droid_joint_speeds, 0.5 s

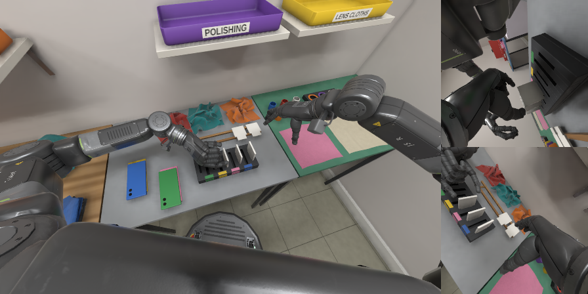R joints 69 55 -62 120 -106 67 -168, 436 -146 154, 0 0 -100, 65 76 0, 96, tips 15 -12 123, 21 106 124, 4 106 125, -13 107 122, -28 104 102. L joints 53 55 -71 113 131 -51 -154, 353 46 98, 38 -82 -43, 91 41 2, 40, tips 15 -9 125, 15 -84 126, 6 -44 74, -10 -40 66, -22 -40 60. Torso joints 260. Base. Head 8 54. Camera 97 10 555, 52 8 -85, 14 -99 -1

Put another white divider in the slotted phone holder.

[0.00, 0.00, 0.00, 0.00, 0.00, 0.00, 0.00, 0.00, 0.000, 0.000, 0.000, 0.000, 0.000, 0.000, 0.000, 0.000, 0.000, 0.000, 0.000, 0.000, 0.000, 0.000, 0.000, 0.23, -0.04, -0.10, -0.03, -0.03, 0.12, 0.65, 0.58, 0.000, 0.003, 0.000, 0.000, -0.002, 0.000, 0.000, 0.000, 0.000, 0.000, 0.000, 0.000, 0.000, 0.000, 0.000, 0.000, 0.000, 0.000, 0.000, 0.00, 0.00]
